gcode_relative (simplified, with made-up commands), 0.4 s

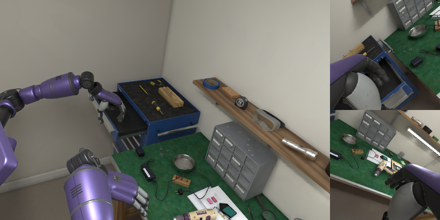R 657 94 259, 0 0 -100, 100 0 0, 168, tips 26 -18 216, 37 182 218, 7 183 219, -22 184 213, -49 181 180. L 678 861 190, 0 0 -100, -98 -20 0, 95, tips 26 -19 218, 41 -141 219, 11 -141 219, -17 -70 116, -37 -68 104. Camera 525 -687 1290, 27 80 -53, 96 -23 14

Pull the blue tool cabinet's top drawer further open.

T1 G91 G1 X0.1 Y0.0 Z0.0
T2 G91 G1 X-9.1 Y-1.1 Z-68.6 A0.0 B-1.4 C4.1 S92.1
T2 M100 (thumb) 0.0 -5.0 0.0
T2 M100 (index) 0.0 -2.1 0.0
T2 M100 (middle) 0.0 -1.8 -0.3
T2 M100 (ring) 0.2 -0.1 0.6
T2 M100 (little) -0.4 -0.5 1.2
